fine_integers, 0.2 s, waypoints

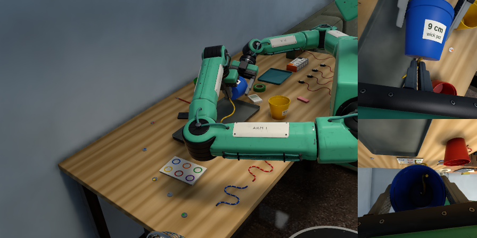R 506 -219 1018, 17 84 -52, -98 10 -15, 85. L 515 -140 1036, -10 -38 -92, -99 6 9, 4. Base. Camera 193 1008 1680, 37 -77 -53, -92 -37 -11
50612,-21924,101849,-15473,15681,6936,8514,51514,-14020,103612,19272,-20013,2977,354,0,0,0

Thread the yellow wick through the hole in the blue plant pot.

49000,-22078,101176,-14308,17113,6902,8067,51129,-14363,102812,17669,-21214,2975,418,-2,-5,-3
